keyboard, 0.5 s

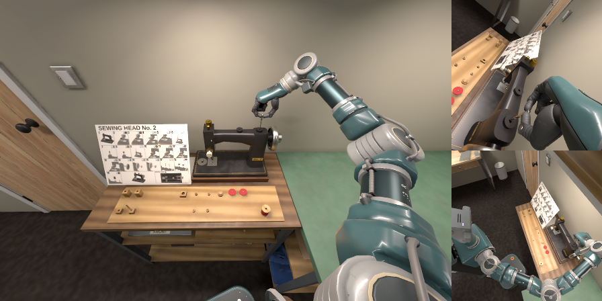R 146 333 541, -9 100 2, -99 -10 8, 0, tips 18 37 107, 19 53 108, 6 44 67, -10 42 60, -21 40 55. Base. Head -21 44. Camera 655, 0 69 72, 100 0 0

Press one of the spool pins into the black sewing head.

> f8
